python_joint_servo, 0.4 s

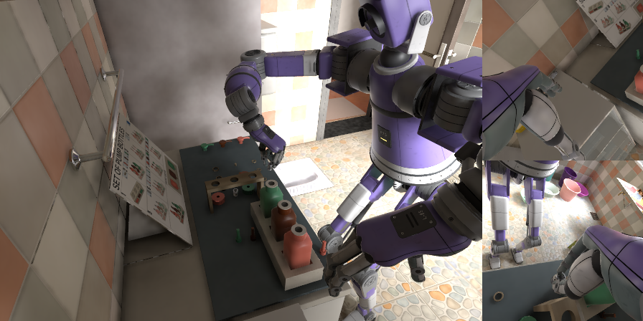R joints 109 48 -89 110 115 -77 -72, 383 -110 957, 6 -8 -100, -65 75 -10, 4, tips 15 33 124, 16 59 126, 7 44 64, -10 43 56. L joints 112 80 -64 95 99 -77 -12, 492 393 1123, 0 0 -100, -89 46 0, 96, tips 15 12 123, 21 -106 124, 4 -106 125, -13 -107 122. Torso joints 435. Base. Camera 744 548 1497, -30 -76 -57, -92 40 -5
right.servo_j([1.906, 0.837, -1.557, 1.927, 2.001, -1.351, -1.264])
right.gripper.move(0.004)
right.move_thumb(0.015, 0.033, 0.124)
right.move_index(0.016, 0.059, 0.126)
right.move_middle(0.007, 0.044, 0.064)
right.move_ring(-0.010, 0.043, 0.056)
left.servo_j([1.954, 1.401, -1.115, 1.663, 1.727, -1.336, -0.203])
left.gripper.move(0.096)
left.move_thumb(0.015, 0.012, 0.123)
left.move_index(0.021, -0.106, 0.124)
left.move_middle(0.004, -0.106, 0.125)
left.move_ring(-0.013, -0.107, 0.122)
torso.move(0.435)
base.move(0.000, 0.000, 0.000)

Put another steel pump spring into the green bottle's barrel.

right.servo_j([2.070, 0.614, -1.560, 1.840, 1.902, -1.212, -0.632])
right.gripper.move(0.000)
right.move_thumb(0.016, 0.044, 0.121)
right.move_index(0.018, 0.048, 0.122)
right.move_middle(0.007, 0.044, 0.063)
right.move_ring(-0.010, 0.042, 0.056)
left.servo_j([1.951, 1.401, -1.116, 1.664, 1.728, -1.333, -0.204])
torso.move(0.436)
